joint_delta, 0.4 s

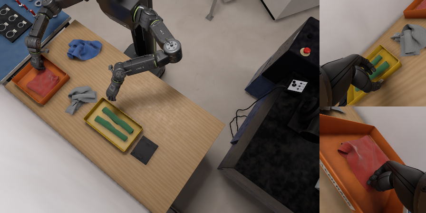R joints 64 50 -64 78 65 -60 15, 631 -309 845, -8 -1 -100, 98 19 -8, 0, tips 11 43 102, 18 38 104, 2 42 106, -11 41 102, -24 43 92. L joints 122 62 -123 112 74 -55 51, 543 266 970, 0 0 -100, -100 9 0, 29, tips 13 -19 104, 18 -60 105, 3 -60 105, -11 -60 102, -23 -62 92. Torso joints 650. Base. Camera 734 724 2095, -24 -16 -96, -55 84 0

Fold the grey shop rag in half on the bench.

R537507515578456439605529t502475503i500522501m501519499r501520500l500520500 L500501500500499500500501t500501500i500500500m500500500r500500500l500500500 B500500500
